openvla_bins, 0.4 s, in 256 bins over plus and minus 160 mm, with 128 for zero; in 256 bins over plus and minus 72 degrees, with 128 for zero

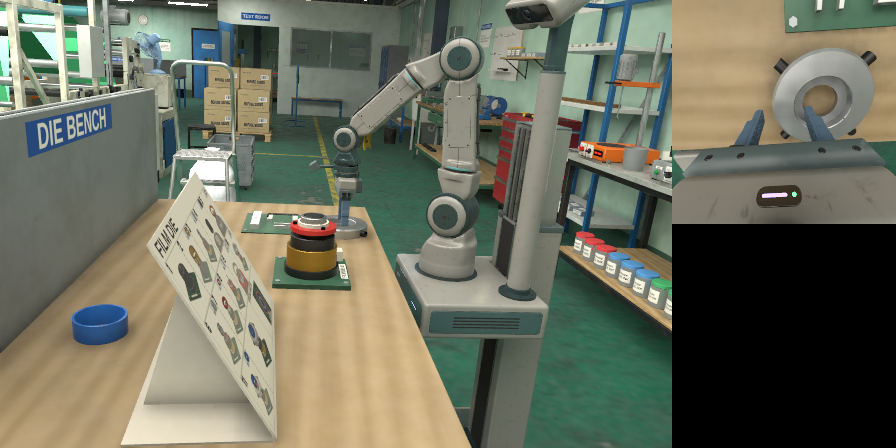R 20 -16 1542, -6 96 28, -10 -29 95, 58. Base. Camera 471, 6 -96 -28

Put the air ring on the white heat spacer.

127 148 134 128 128 128 134 128 128 128
